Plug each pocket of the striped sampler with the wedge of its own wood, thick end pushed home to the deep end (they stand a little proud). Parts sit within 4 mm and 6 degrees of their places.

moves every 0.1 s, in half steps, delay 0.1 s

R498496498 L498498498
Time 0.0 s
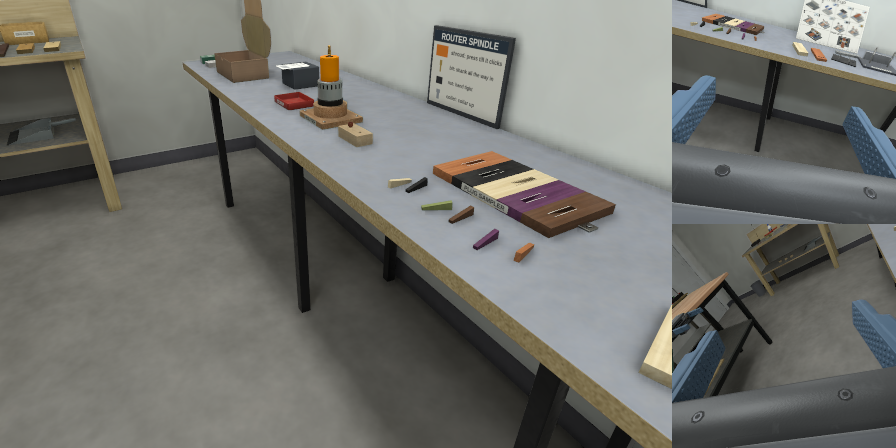C531 R593532231430507571570528566110e648644148 L417553249580507559559502419110e338639136

B502501496
B507504486
B514509471
B521513457
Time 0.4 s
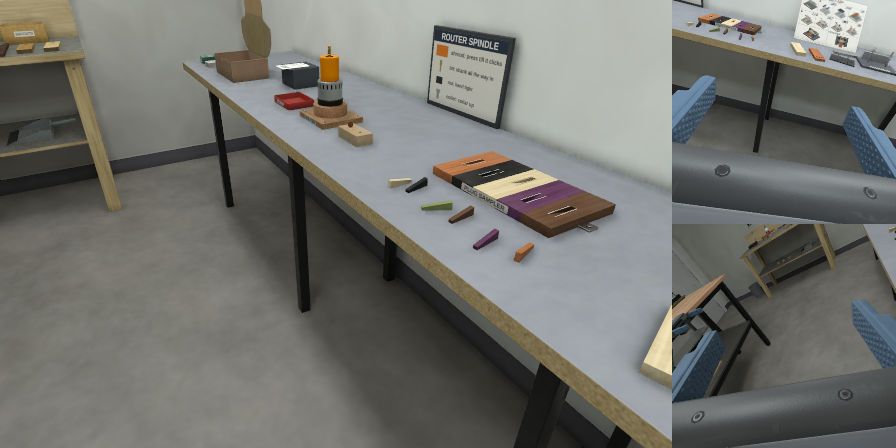C531 R596531230432507573571529564110e648643147 L420553252582507557557502418110e338639139

B527516445
B532519435
B536521427
B538522424
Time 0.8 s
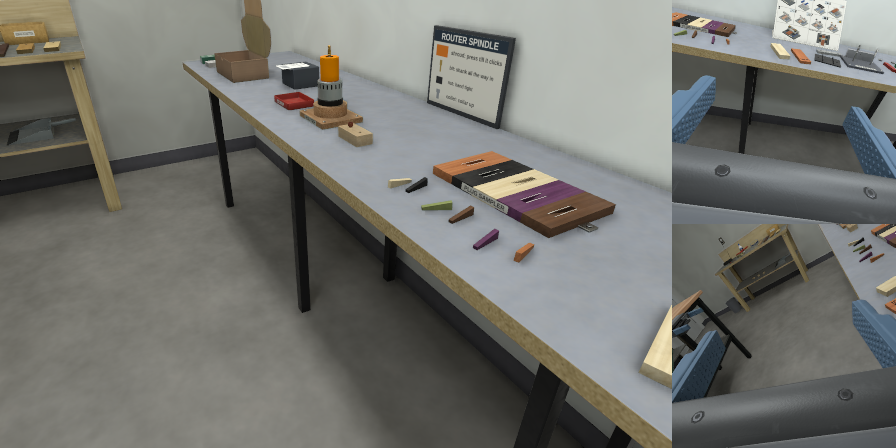C531 R612532222445507583581529551110e649643133 L441553273590507543543502410110e342639172

B538522422
B536521426
B535520429
B530517439
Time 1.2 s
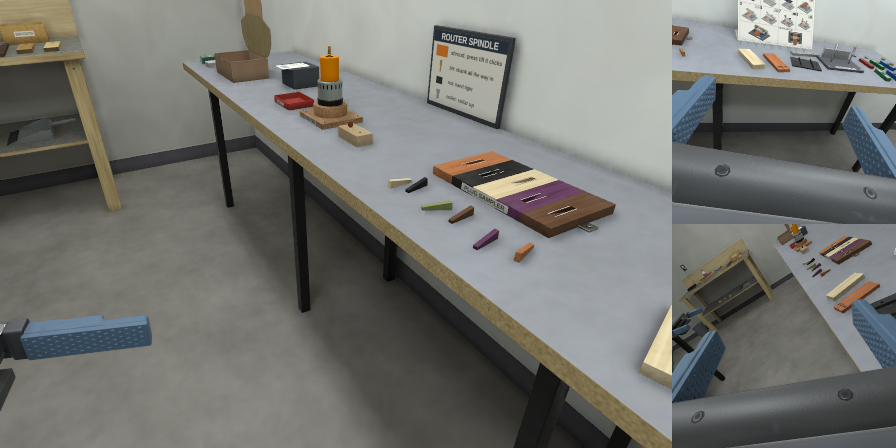C531 R630531207464507593590529533110e647643112 L475553294597507522522502402110e356639217

B525515449
B519511461
B512507476
B504503491
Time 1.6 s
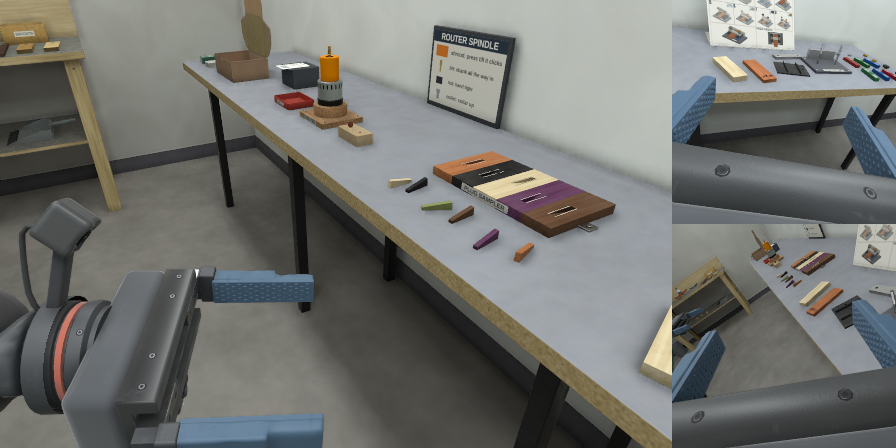C531 R639531197477507597594529520110e643644098 L498553304599507509508502400110e371639246

B502504496
B505508495
B509514492
B513520489
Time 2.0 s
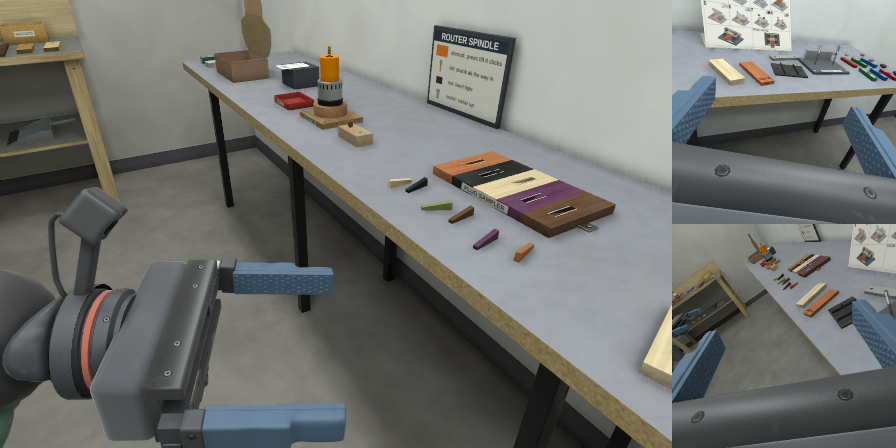C531 R639531195479507597594529519110e642643097 L500552305599507507507503400110e373639251

B517526486
B520531483
B523535479
B527540476
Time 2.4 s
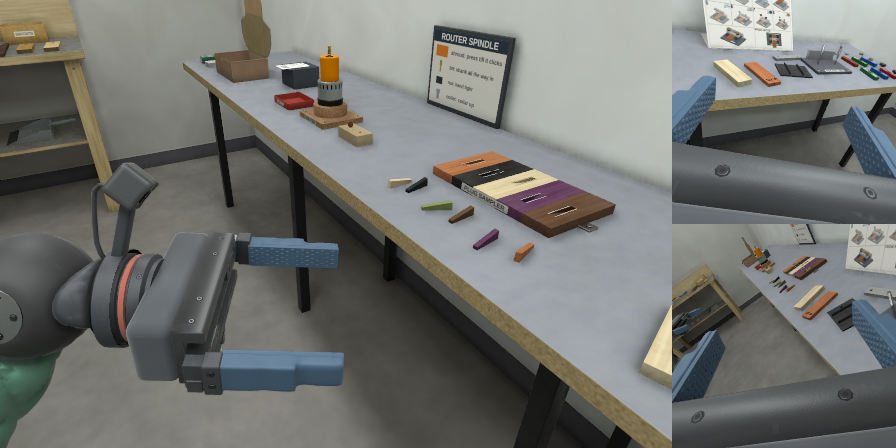C531 R635531200483507598595529515110e634643100 L500553315600507503503502400110e371639265

B530545474
B532548472
B535551469
B537555467
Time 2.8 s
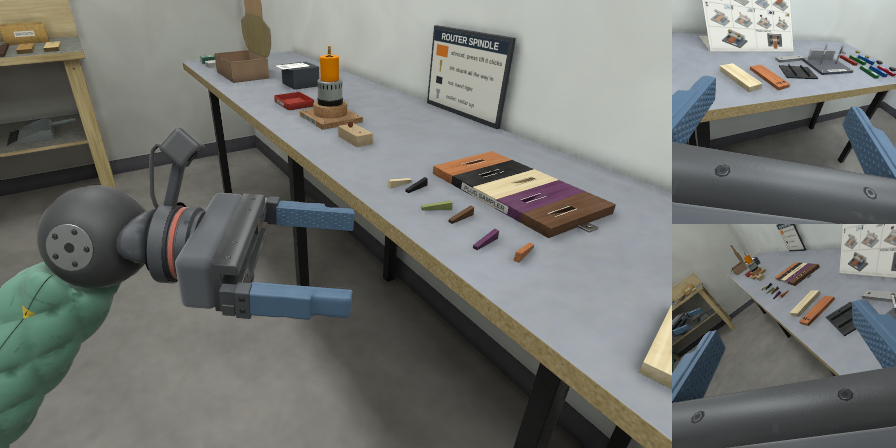C531 R629531206491507599596529507110e621643106 L503553332600507495495502400110e371639290

B539558466
B541560464
B542560464
B543563463
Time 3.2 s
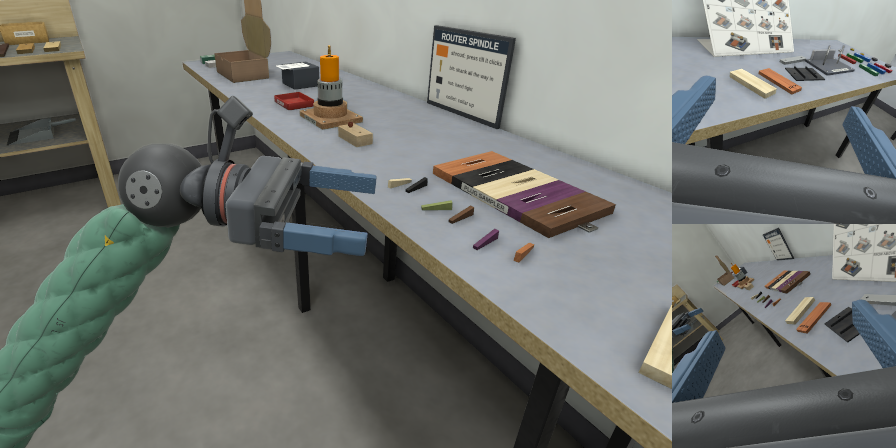C531 R621531214501507600596528497110e604643116 L509553352599507485485502401110e373639323

B544565462
B543563463
B544564462
B542562463
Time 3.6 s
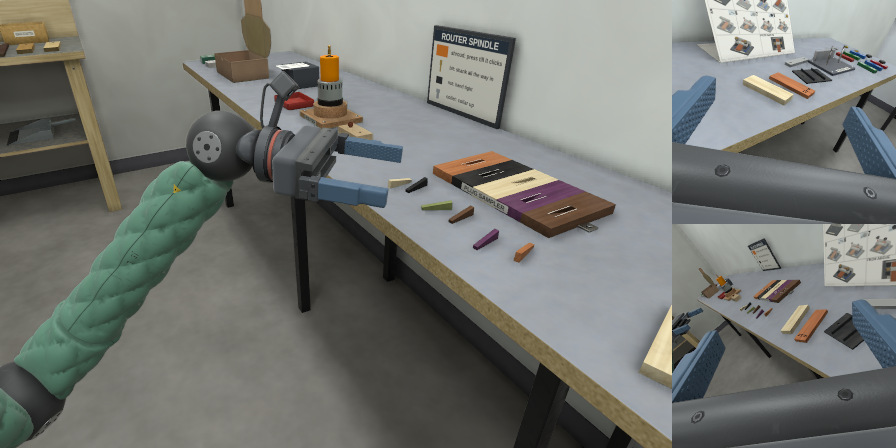C531 R614531225511507599595528487110e586643128 L517553374596507474474502403110e379639360

B543562462
B542560464
B539557467
B538556467
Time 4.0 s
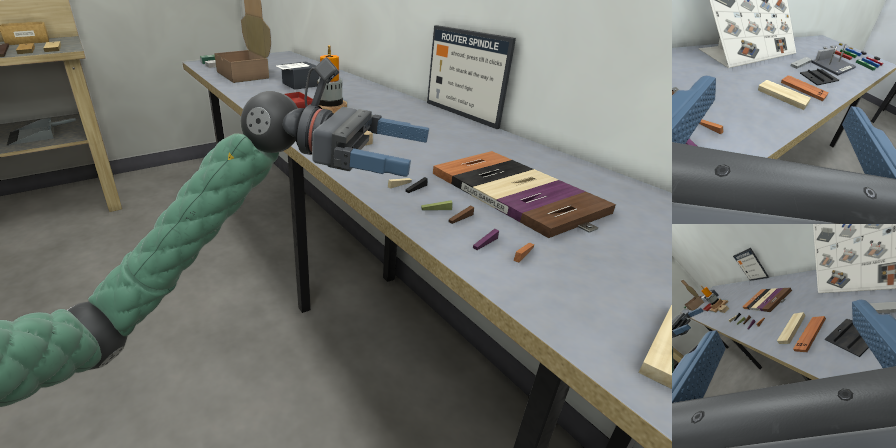C531 R608531235522507597593529477110e570643142 L528553393593507464464502407110e389639394

B535552468
B533549471
B530545473
B527540476
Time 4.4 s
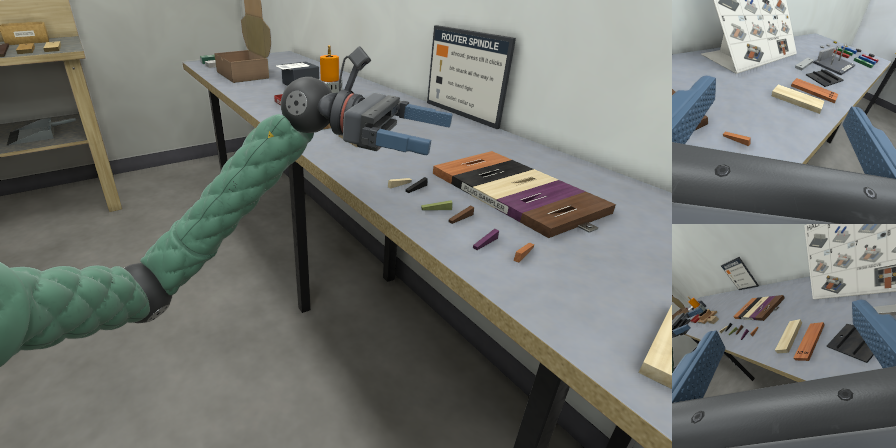C531 R604531244530507595591529469110e557643156 L538553409590507456456502410110e400639423

B524536479
B520531483
B517525485
B513520488
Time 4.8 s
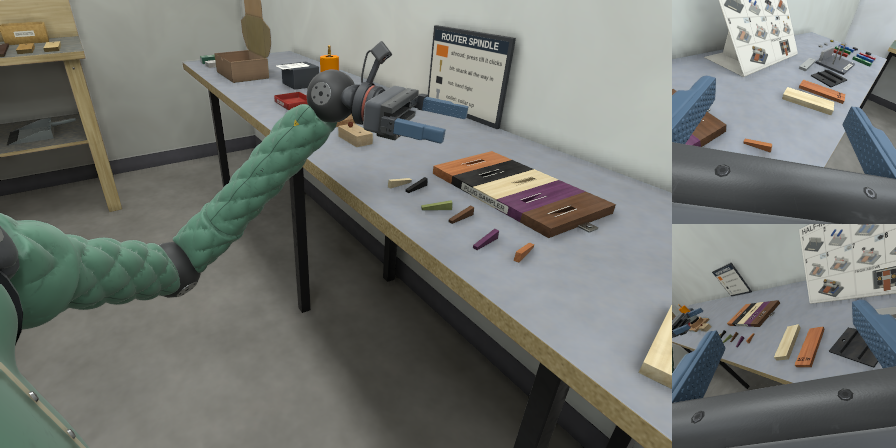C531 R602531251536507593589529464110e550643166 L545553419587507451451502413110e409639442

B510515491
B506509495
hold
hold
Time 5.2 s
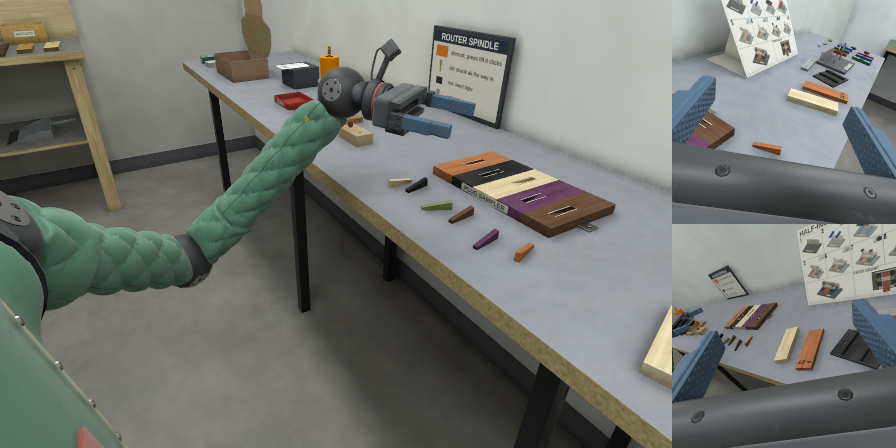C531 R601531253538507592588528462110e547643170 L548553423586507449449502414110e414639450

L498498498500500502460
L498502500498498512460
L498510500498494526460
L496518497496488548460
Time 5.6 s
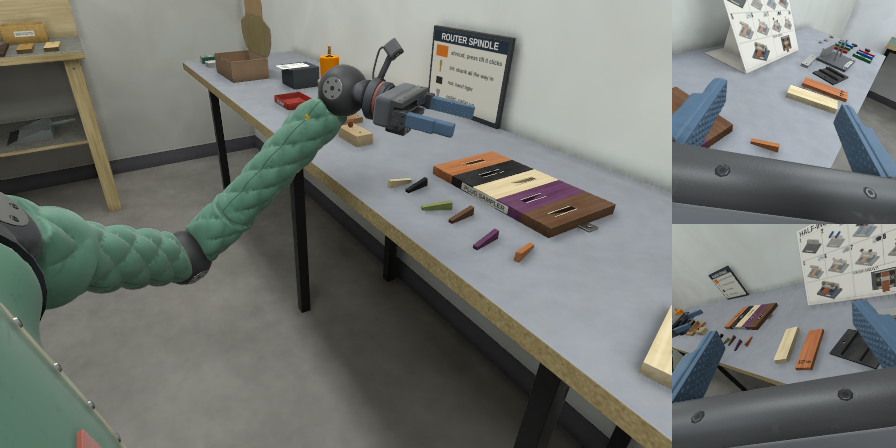C531 R601532253538507592588529462110e547643170 L549554422586512450450498414082e413638451

L495526493492480570460
L493532491492468584474e526384561
L493536491494458586500e551390547
L495538491498450583500e572398532
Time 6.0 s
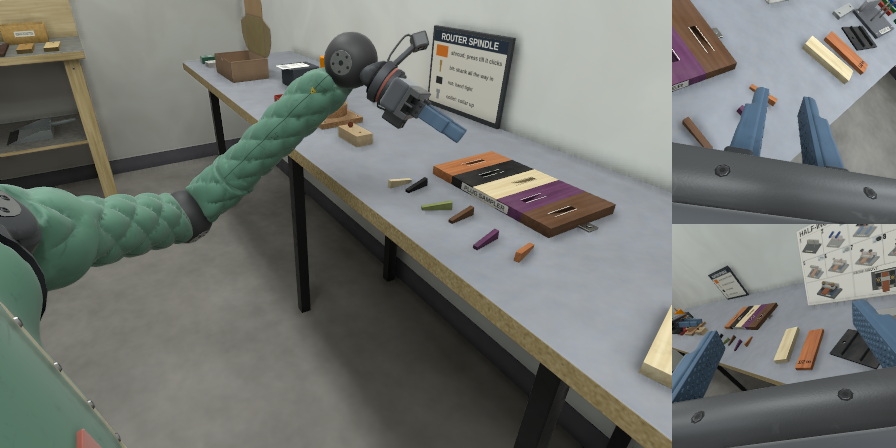C531 R601531253538507592588529462110e547643170 L548560420578551463473474408027e414618463

L495536493503442580500e588402521
L495536493510434575500e600414509
L493534491515432567500e601420501
L493530491519436556500e578404505
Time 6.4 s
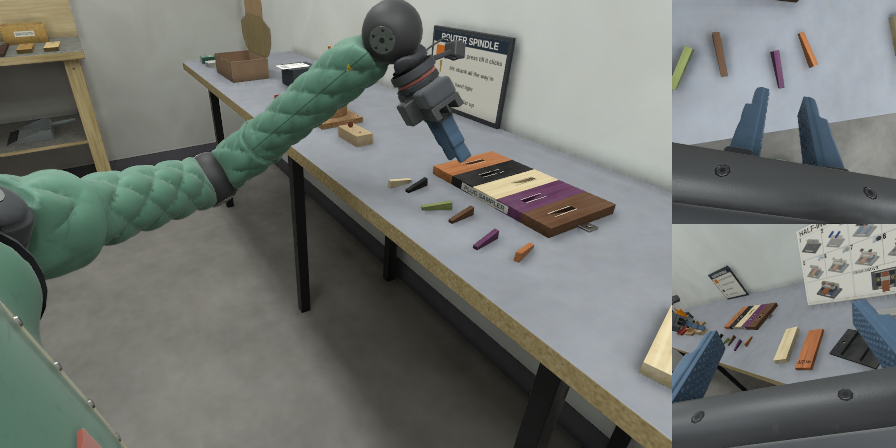C531 R601532253538507592588529462110e546643170 L548569419548587492529476407027e430599468

L493526493519444544500e549394510
L492514497516460527500e531410507
L494508499510476514500e518448503
Le510482500
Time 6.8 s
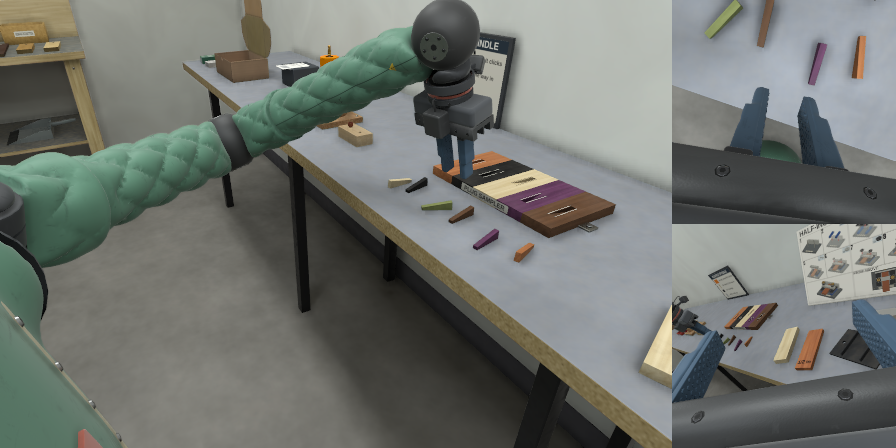C531 R601532253538507592588529462110e547643170 L547573417522596516563499422027e441579469

L498498500500498502500
L498498500
hold
hold
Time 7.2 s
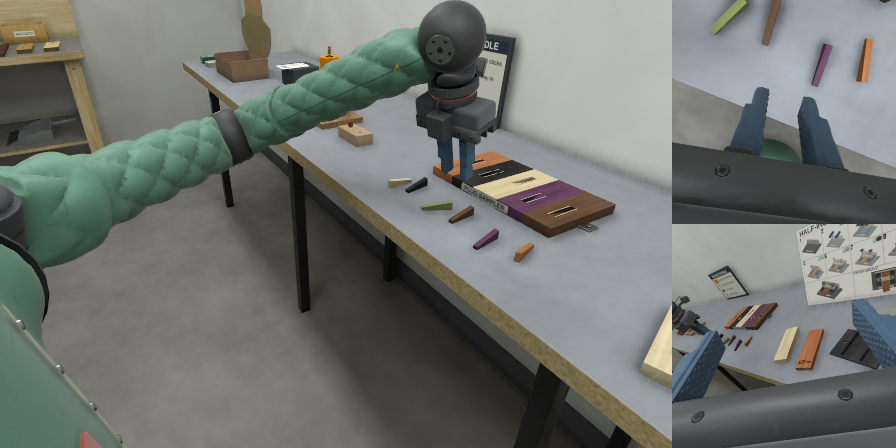C531 R601531253538507592588529462110e547643170 L547574417519597517565500424027e442576470

hold
L496496501
hold
L496496501
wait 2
L517516495500502500500e504482501
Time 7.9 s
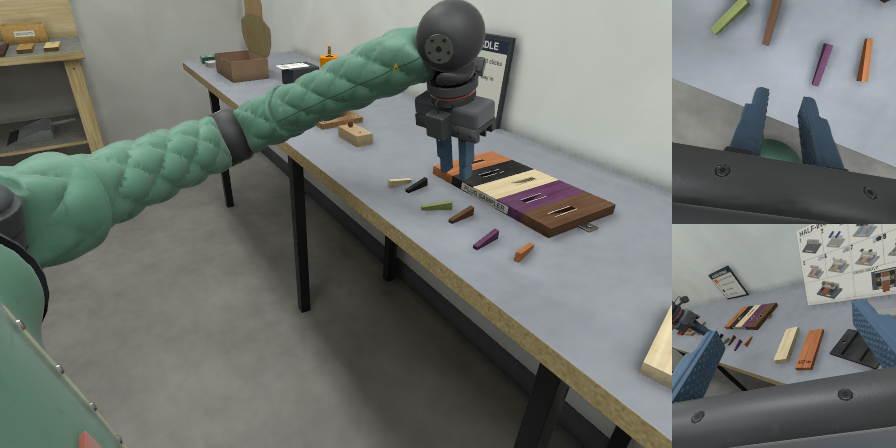C531 R601531253538507592588529462110e547643170 L547574418520597517564500424027e442576470

L540538489e512460500
L562568482500504500500e518446499
L570588481e530476493
L551576486e530508489
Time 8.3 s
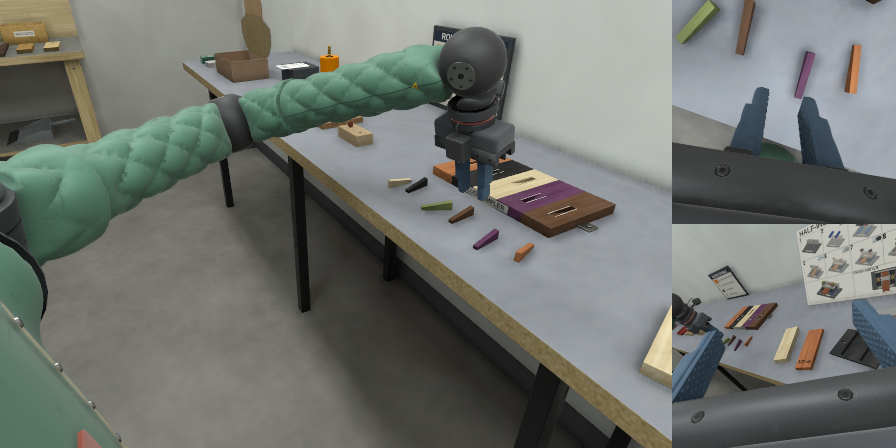C531 R601532253538507592588529462110e546644170 L557584415520597517563501422027e443569470

L528554493500502498500e520524491
L506524499e509516495
hold
L498498500
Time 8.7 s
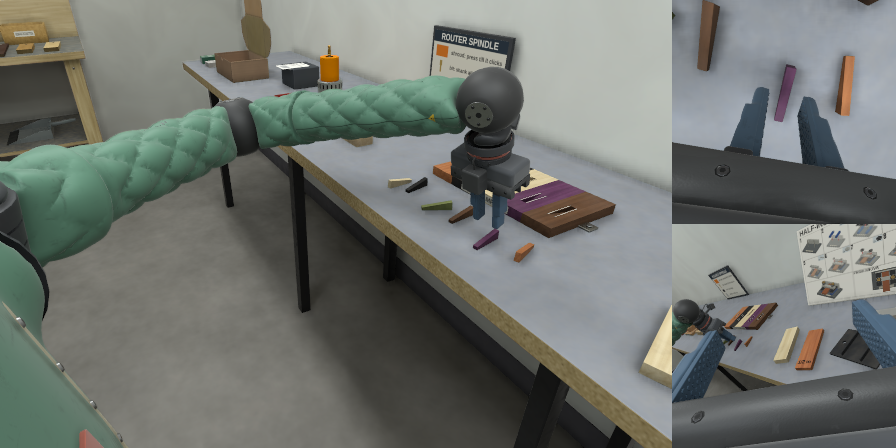C531 R601531253538507592588529462110e547643170 L562594414520597517562500422027e447570468

hold
hold
hold
L498508500498500500500
L498520498
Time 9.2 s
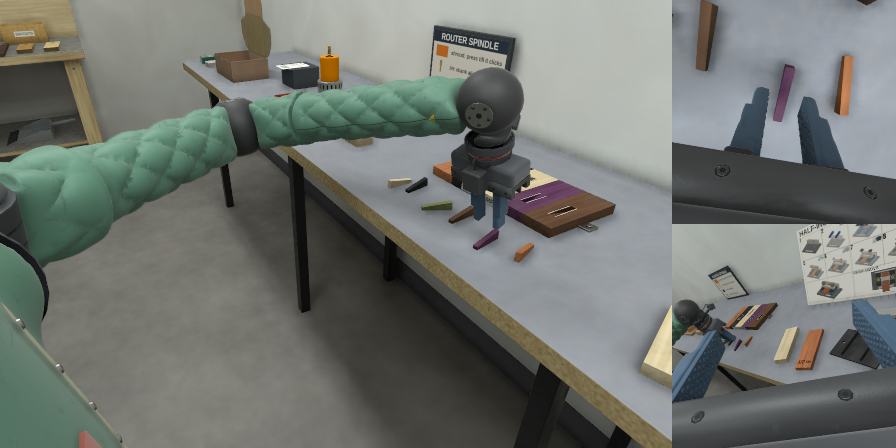C531 R601532253538507592588529462110e547643170 L563594414520596517562500422027e447570468

L498530498
L498530500
L498524502
L498518502
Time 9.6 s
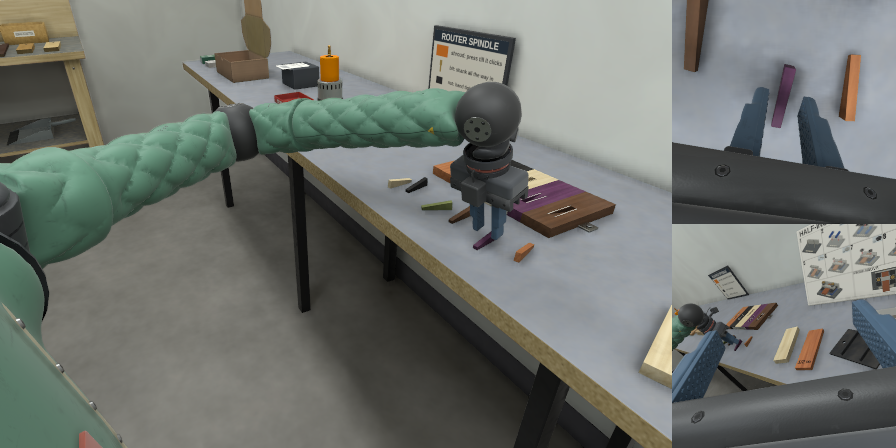C531 R601531253538507592588529462110e547643170 L563600413520597516562500422027e446573468

L498508500
L498502500
L498498500
L498498500500500500473
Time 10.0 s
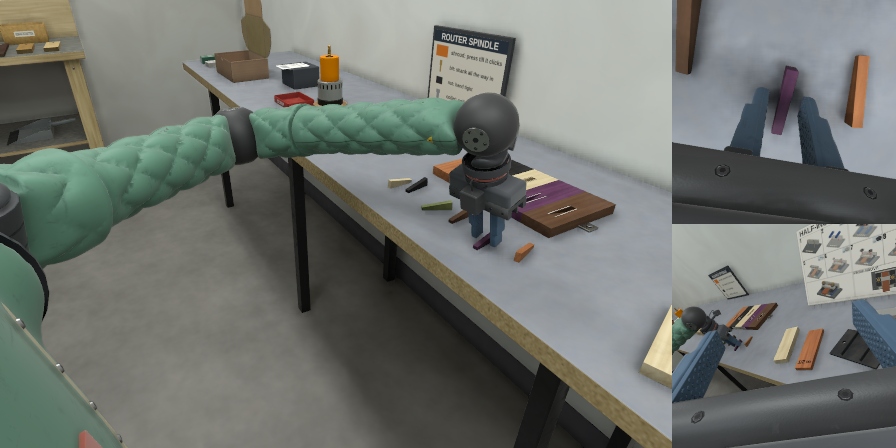C531 R601531253538507592588529462110e547643170 L563602413520597516562500422027e446574468

hold
hold
hold
hold
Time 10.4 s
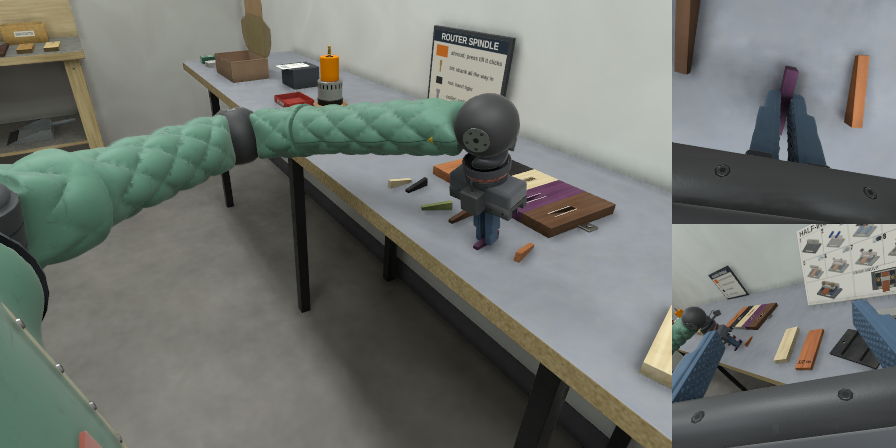C531 R601531253538507592588529462110e547643170 L563603413520597516562500422008e446574468

hold
L498492502
L498482502
L503470507502512502500
L510460512503528507500
L519458521506554511500
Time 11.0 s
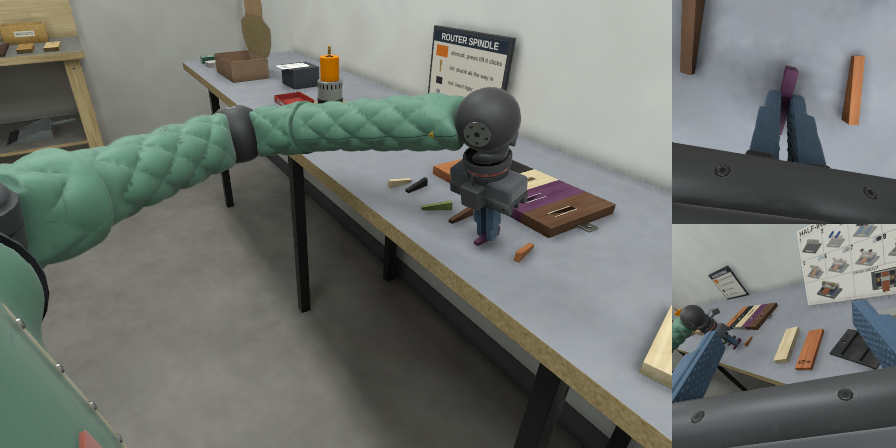C531 R601531253538507592588529462110e547643170 L563600414520597516560501420008e446573468

L524460526509576516500
L527466531511592520500
L529472533511598520500
L530478536509598518500
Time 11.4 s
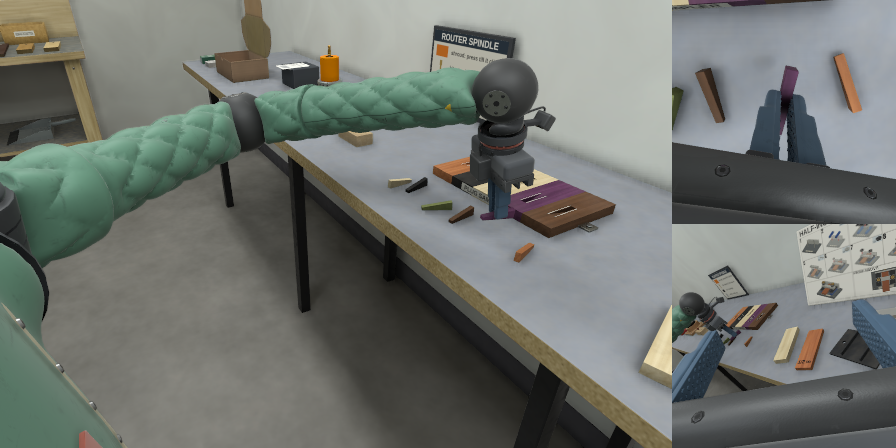C531 R601531253538507592588529462110e547643170 L568592419516598512514510401008e450566468

L530482536507600517500
L532484536506600515500
Re498502502 L532488536506602515500e531458487
Re498502502 L532490538504602513500e529448487
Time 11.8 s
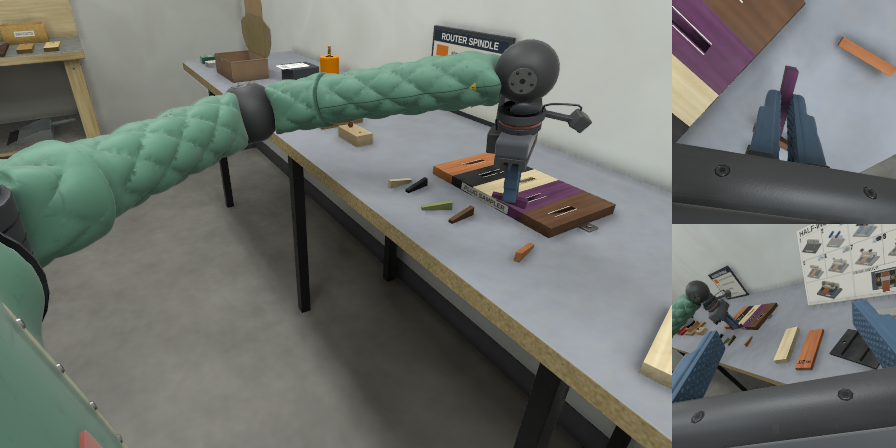C531 R601531253538507592588529462110e547643170 L575589426510599508445512417008e455562466

L534490538502604512500e531462485
L534496536500602512500
L534498536498600512500
L532502536498600510500
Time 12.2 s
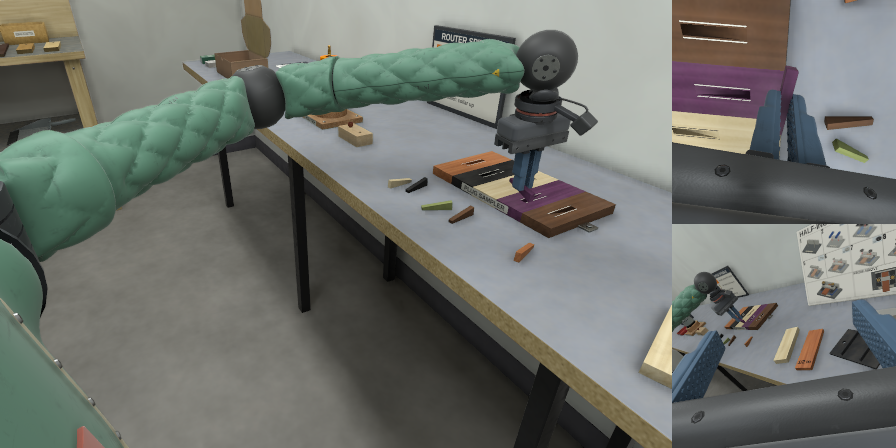C531 R601531253538507592588529462110e546643170 L583587433505600504403505475008e460553463

L530502536497598508500
L529506533495596507500
L529512533493598507500
L527518531493594505500
